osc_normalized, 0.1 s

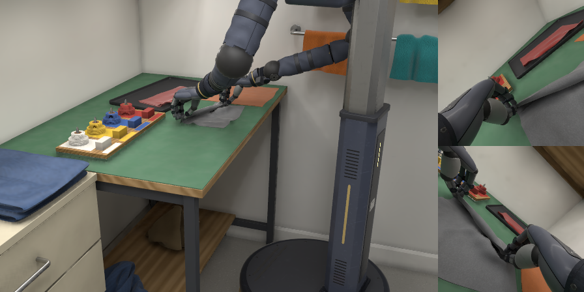R 436 -90 21, 42 11 -90, 87 24 44, 0, tips 13 37 126, 21 51 126, 4 50 126, -13 47 122, -28 49 109. L 462 133 28, 30 -1 -95, -95 2 -30, 0, tips 15 -43 122, 21 -56 125, 4 -54 124, -13 -53 122, -28 -54 109. Base. Camera -512 1481 596, 49 -79 -38, -85 -53 0

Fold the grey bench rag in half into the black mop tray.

[-0.023, -0.002, -0.002, 0.000, 0.000, 0.000, 1.00, 0.000, 0.000, 0.000, 0.000, 0.000, 0.000, 0.000, 0.000, 0.000, 0.000, 0.000, 0.000, 0.000, 0.000, 0.000, -0.015, -0.002, 0.003, 0.000, 0.000, 0.000, 1.00, 0.000, 0.000, 0.000, 0.000, 0.000, 0.000, 0.000, 0.000, 0.000, 0.000, 0.000, 0.000, 0.000, 0.000, 0.000, 0.000, 0.000, 0.000]
